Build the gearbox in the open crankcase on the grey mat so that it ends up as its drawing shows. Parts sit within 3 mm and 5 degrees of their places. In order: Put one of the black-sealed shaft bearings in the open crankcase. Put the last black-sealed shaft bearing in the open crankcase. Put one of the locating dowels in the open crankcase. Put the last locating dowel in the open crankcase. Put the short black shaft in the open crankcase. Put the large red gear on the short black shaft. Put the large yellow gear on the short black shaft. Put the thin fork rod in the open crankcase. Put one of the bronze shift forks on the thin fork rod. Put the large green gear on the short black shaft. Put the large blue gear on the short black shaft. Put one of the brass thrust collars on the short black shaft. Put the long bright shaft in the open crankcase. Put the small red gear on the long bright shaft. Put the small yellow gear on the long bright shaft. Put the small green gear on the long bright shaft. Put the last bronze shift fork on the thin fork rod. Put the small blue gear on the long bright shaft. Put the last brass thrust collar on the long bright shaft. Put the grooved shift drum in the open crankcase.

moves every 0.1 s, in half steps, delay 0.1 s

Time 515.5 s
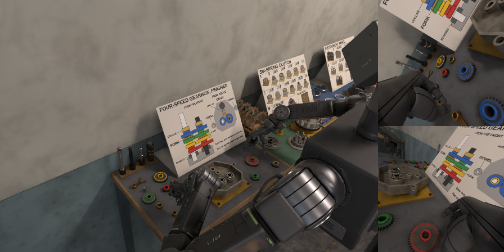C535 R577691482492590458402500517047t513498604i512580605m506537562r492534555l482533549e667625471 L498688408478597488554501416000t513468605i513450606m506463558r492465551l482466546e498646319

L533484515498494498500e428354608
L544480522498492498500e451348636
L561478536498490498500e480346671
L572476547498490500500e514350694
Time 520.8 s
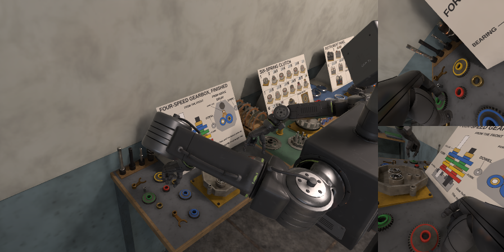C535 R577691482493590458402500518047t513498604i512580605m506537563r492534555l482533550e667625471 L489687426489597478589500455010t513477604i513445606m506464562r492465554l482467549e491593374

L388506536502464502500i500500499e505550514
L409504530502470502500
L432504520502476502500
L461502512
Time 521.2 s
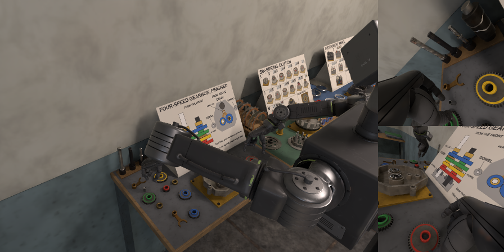C535 R577691482493590458402500518047t513498604i512580605m506537563r492534555l482533550e668625471 L468688433495597476598500478010t513477604i513445605m506464562r492466555l482467550e492600376

L484500504
hold
hold
L499514490500500500500t500499500i500501500
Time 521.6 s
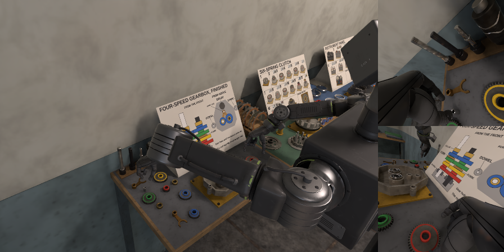C535 R577691482493590458402500517047t513498604i512580605m506537563r492534555l482533550e668625471 L464688435495597476598500482010t513477604i513445605m506464562r492466555l482467550e493602377

L496530484t500497500i500502500
L494544479t500499500i499500500
L496546482t500497500i500502500e499544492
L498540484t500496499i500503499m500500498r500500498l500499498
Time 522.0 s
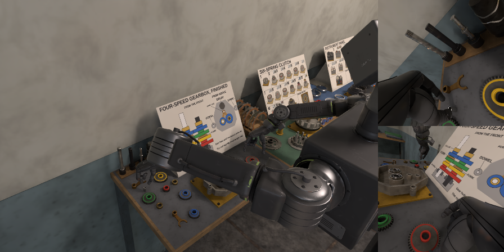C535 R577691482493590458402500517047t513498604i512580605m506537563r492534555l482533550e667625471 L464694432496597476598500482008t513475604i513446605m506464562r492466555l482467550e492605377

L499528490t500501500i500500501m499500500r499500500l500500501
L501514494r500500501l500500501
Li500498501l500500501
L500500498
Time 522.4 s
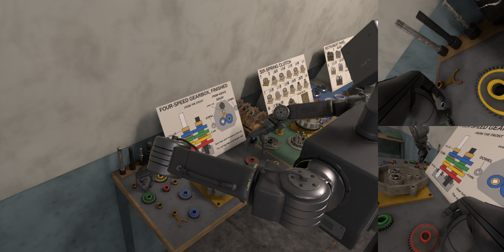C535 R577691482493590458402500517047t513498604i512580605m506537563r492534555l482533550e668625471 L464699431496597476598500482007t513475604i513445606m505464562r492466555l482467550e492610375

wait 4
L500498496500502500500t500496501i500506500
hold
L500498496500504500500t500495500i500507500
Lt500494500i501507500
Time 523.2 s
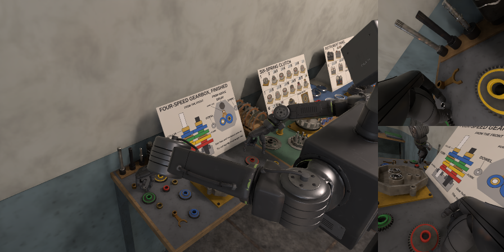C535 R577691482493590458402500517047t513498604i512580605m506537563r492534555l482533550e668625471 L463699431495597476598500481004t513473605i513449606m505464562r492466556l482467550e492610375

Lt500493499i501507499
Lt500496499i501505498r500500499
Lt501495498i501506497m501500498r500500498l500500498
Lr500500497
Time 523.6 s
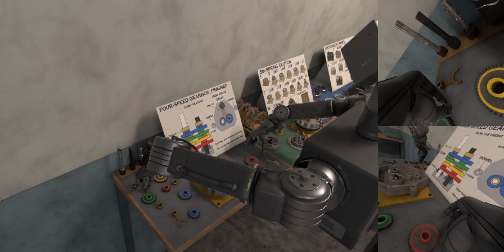C535 R577691482493590458402500517047t513498604i512580605m506537563r492534555l482533550e668625471 L463698431495597476598500480000t512471605i513452606m505464562r492466556l482467550e492610375

Lm501500497
Lr500500498l501500498
hold
L502496498m500499498r500499498
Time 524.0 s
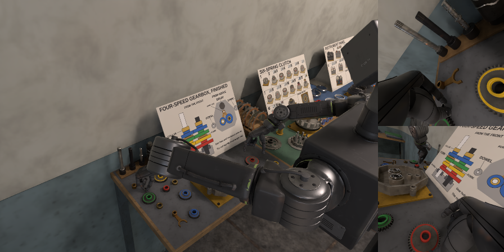C535 R577691482493590458402500517047t513498604i512580605m506537563r492534555l482533550e668625471 L463699431495597476598500480000t513471605i514453605m506464559r492466553l482467548e492610375

L514482501500502500500
L529464507500506500500
L561454516500512500500
L588452524500518500500
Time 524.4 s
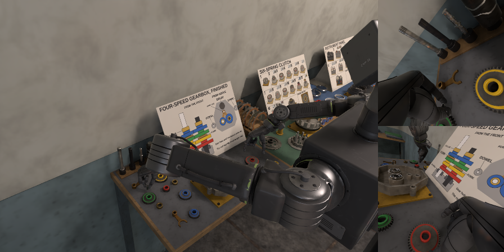C535 R577691482493590458402500517047t513498604i512580605m506537563r492534555l482533550e668625471 L466695432494597476598500478001t513471605i514453605m506463557r492465551l483467546e492608375

L610456530500522500500e512468523
L615456533500526500500e517464532
L619458533500526500500e526466541
L619456533500526498500e536454550
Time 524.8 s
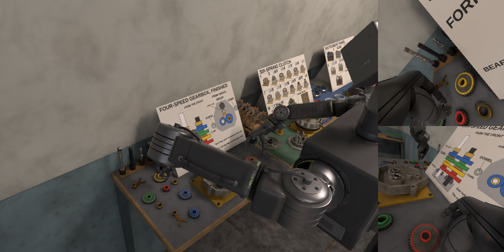C535 R577691482493590458402500517047t513498604i512580605m506537563r492534555l482533550e668625471 L485687438491597478594501465001t513471605i514453605m506463557r492465551l483467546e493602377

L619456533498526498500e543452554
L617456533498524498500e555442559
L617458533500524500500e557456558
L619462533500526500500e557466554
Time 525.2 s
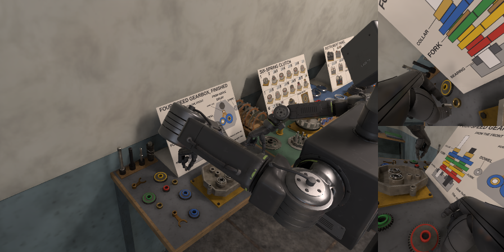C535 R577691482493590458402500517047t513498604i512580605m506537563r492534555l482533550e668625471 L505680444488597479587500451001t513471605i514453605m506463557r492465551l483467546e500594386

L619472533500526500500e556484549
L621486535500526498500e558498550
L621502535500526498500e560516550
L621516535500528498500e552546545
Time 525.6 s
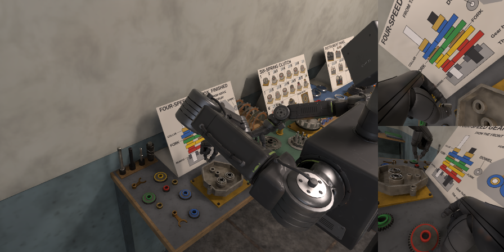C535 R577691482493590458402500517047t513498604i512580605m506537563r492534555l482533550e667625471 L526676451484597481578500438001t513471605i514453605m506463557r492465551l483467546e510589395

L617528533500526500500e550564541
L610534530500524500500t501494498i500504499l500499500e551570537
L590532523502520500500e551556531
L567526516502516498500
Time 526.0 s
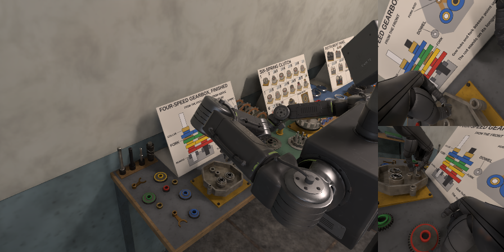C535 R577691482493590458402500517047t513498604i512580605m506537563r492534555l482533550e667625471 L546680457482597483568500427001t513471605i513452606m506463557r492465551l482466546e519598403

L537516508
hold
hold
hold
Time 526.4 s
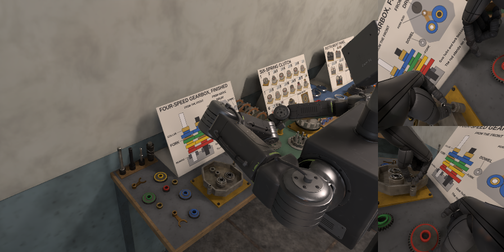C535 R577691482493590458402500517047t513498604i512580605m506537563r492534555l482533550e667625471 L553683459481597484564500423000t513470604i513452606m506463557r492465551l482466546e524603406

hold
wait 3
L498498496
hold
hold
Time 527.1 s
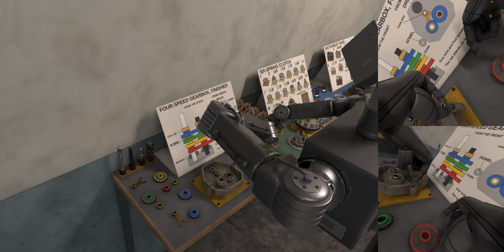C535 R577691482493590458402500517047t513498604i512580605m506537563r492534555l482533550e667625471 L553683459481597485564500423000t513470604i513452606m506463557r492465551l482466546e524603406

hold
L498500498509500493500e479512488
L496504496520500484500e458526476
L493508493526500476500e445538467
L491510491527500474500e443534463
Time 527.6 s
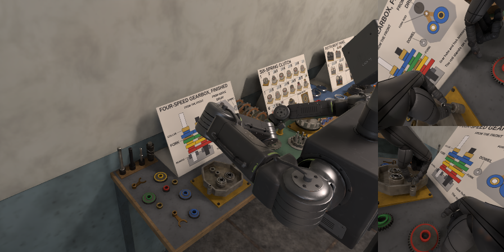C535 R577691482492590458402500517047t513498604i512580605m506537563r492534555l482533550e667625471 L553683459485598489564501423000t513470604i513452606m506463557r492465551l482466546e521604404

L495508493518500480500t500496499i501506498e459526470
L498508496509500491500
L500506498498500502500
L500504498491500513500
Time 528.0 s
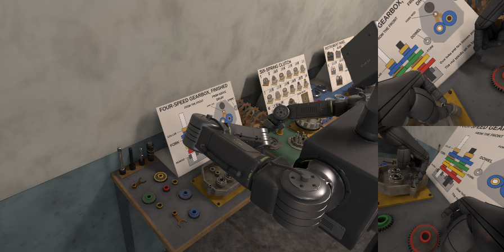C535 R577691482493590458402500517047t513498604i512580605m506537563r492534555l482533550e667625471 L552685459497600501564502423001t513471604i513452606m506463557r492465551l482466546e514609399

L502502500484500521500
L504502500479500526500e555480535
L508504501480500524500e563474538
L508504503484500519500e555478531
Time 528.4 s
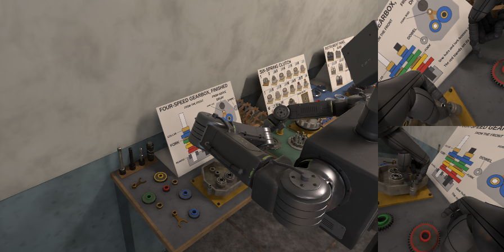C535 R577691482493590458402500518047t513498604i512580605m506537563r492534555l482533550e667625471 L552686459487599493564503423001t513471604i513452606m506463557r492465551l482466546e519608402

L506504501e536490519
L502506498e519500510
Le506504503
hold
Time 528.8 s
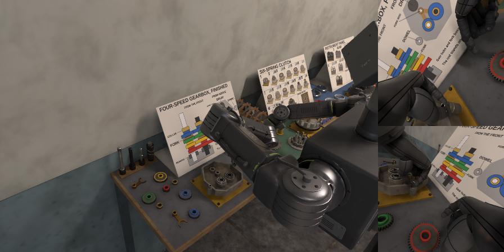C535 R577691482493590458402500517047t513498604i512580605m506537563r492534555l482533550e667625471 L552687459479597486564503423001t513471604i513452606m506463557r492465551l482466546e526605406

hold
hold
Lt501496499i501504499
L500498496t500499500i500501500
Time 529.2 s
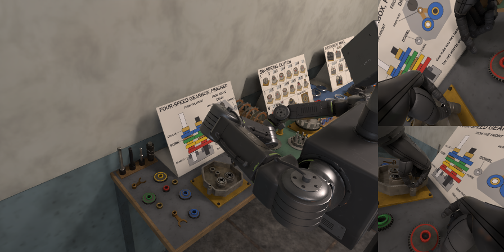C535 R577691482493590458402500517047t513498604i512580605m506537563r492534555l482533550e667625471 L552688459479597486564503423001t513471604i513452606m506463557r492465551l482466546e526606406

Lt500501500i500499500
L496496498t500502500i500499500
L482484494t500502500i500498500
L461472492502502498500t500503500i499498500e460486480
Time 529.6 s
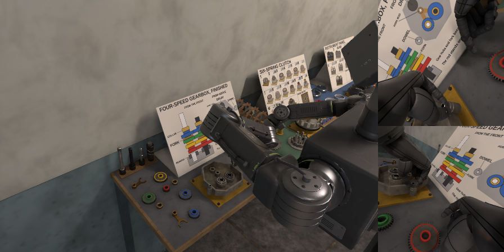C535 R577691482493590458402500517047t513498604i512580605m506537563r492534555l482533550e667625471 L552687459479597486564502423002t512472605i513451606m506463557r492465551l482466546e526605406

L429462487504504496500t500505500i499493500m500500501r500500501e426490459
L401460485505506494500t500506500i499493500m500501503r500500502l500500501e405486441
L383462483505506494500t501504500r500501503l500501502e404478433
Re500502500 L377460482505506494500t500502500m499501503l500501502e412466428
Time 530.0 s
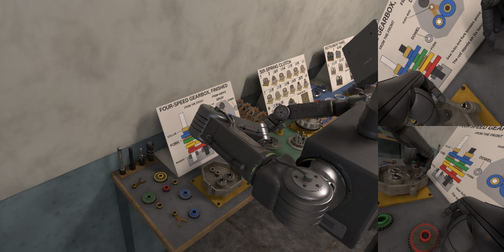C535 R577691482492590458402500517047t513498604i512580605m506537563r492534555l482533550e667625471 L542682458480597488562503422009t512476605i513446606m506463558r492465552l482466547e515603400

L379460483507506495500m499500502r500501502l500501502e421462424
Re498498504 L379458481507506495500r499500502e425466423
L381458481507506493500i500500499m500500501l500500501e433468417
L377458480505504492500m500500501l500500501
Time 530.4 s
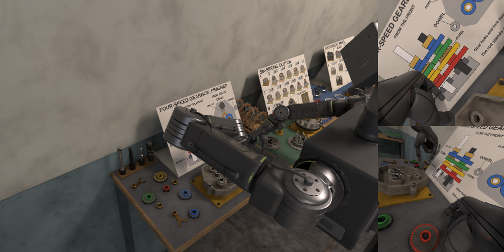C535 R577691482493590458402500517047t513498604i512580605m506537563r492534555l482533550e668625472 L524677456483598491559503420012t512478605i512443606m505464561r492466554l482467549e500597387

L377462482505506492500
L377464484505506494500
L376466492507506495500e468484435
L376472498507506495500
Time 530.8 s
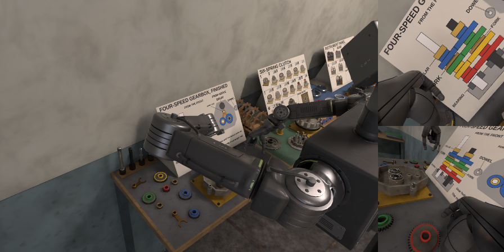C535 R577691482492590458402500517047t513498604i512580605m506537563r492534555l482533550e667624472 L500669453488599495556503417012t512479605i513443605m505464562r491466555l482467550e491593373

L373478506507506495500
L374484512507506493500
L374490518507506493500
L375494524507504495500
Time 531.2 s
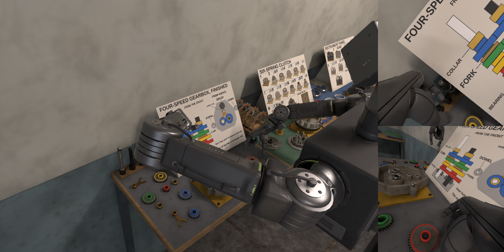C535 R577691482492590458402500518047t513498604i512580605m506537563r492534555l482533550e667624472 L478665454492600499553503415012t512479605i513443605m505464562r491466555l482467550e487592365

L379496527507504495500
L385496527507504495500
L406498521504504496500
L430500516504504498500
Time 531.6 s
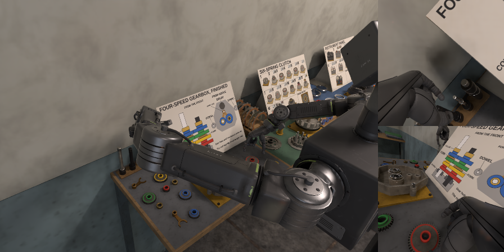C535 R577691482493590458402500518047t513498604i512580605m506537563r492534555l482533550e667624472 L457664459496600502551503414012t512479605i513443605m505464562r491466555l482467550e488598368

L463502509
L486500503502500500500
L500500500
hold
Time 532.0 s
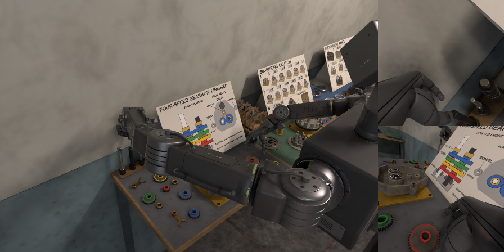C535 R577691482493590458402500517047t513498604i512580605m506537563r492534555l482533550e667624472 L447664461498600503549504413012t512479605i513443605m505464562r491466555l482467550e490604373

hold
hold
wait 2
L504498496
hold
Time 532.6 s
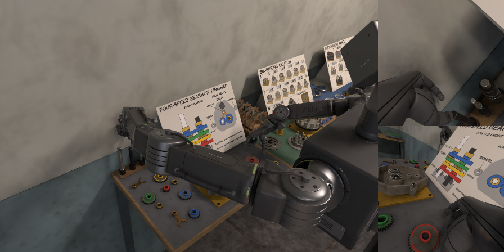C535 R577691482493590458402500517047t513498604i512580605m506537563r492534555l482533550e667624472 L447664462497600504550504413012t512479605i513443605m505464562r491466555l482467550e490604373

hold
hold
L499514490
L495532486
L493546485
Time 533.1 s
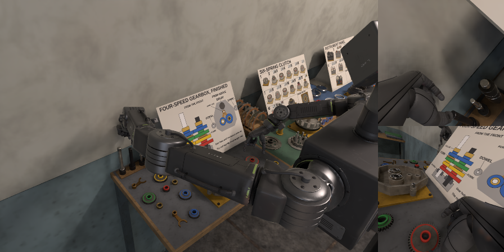C535 R577691482493590458402500517047t513498604i512580605m506537563r492534555l482533550e667624472 L447665461497600504550504413012t512479605i513443605m505464562r491466555l482467550e490604373

L495548489
L498540496
L502528496
L502516496
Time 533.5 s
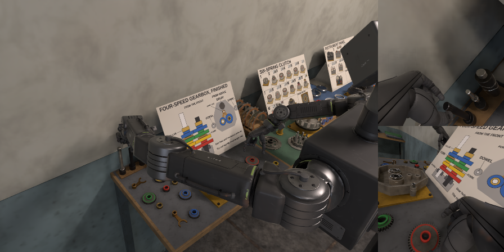C535 R577691482493590458402500517047t513498604i512580605m506537563r492534555l482533550e667624472 L446673460498600504550504413012t512479605i513443605m505464562r491466555l482467550e491609374

hold
hold
hold
L502498498500502500500t500497500i500502500
